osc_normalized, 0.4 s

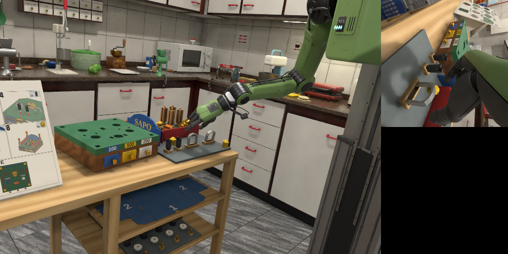R 397 -372 892, 32 -56 -76, 87 50 0, 41, tips 15 8 125, 15 85 126, 6 44 75, -10 40 66. Base. Camera 726 716 1225, -26 -92 -28, -96 24 12

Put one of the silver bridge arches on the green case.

[-0.001, 0.005, -0.034, 0.000, 0.000, 0.000, 0.14, 0.000, 0.000, 0.000, 0.000, 0.000, 0.000, 0.000, 0.000, 0.000, 0.000, 0.000, 0.000, 0.000, 0.000, 0.000]
